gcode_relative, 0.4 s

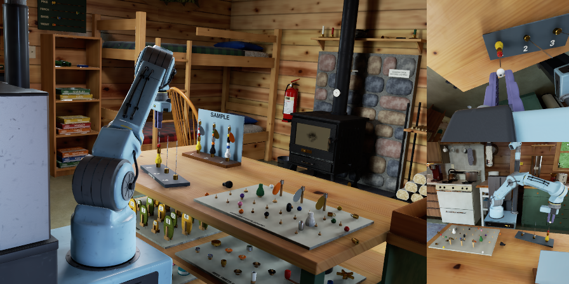R 519 442 174, 0 -1 -100, -27 -96 1, 12. Base. Camera -427 -871 432, 67 72 -19, 74 -67 6

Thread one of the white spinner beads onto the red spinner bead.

G91 G1 X0.1 Y0.1 Z-8.5 A0.0 B0.0 C0.0 S9.3
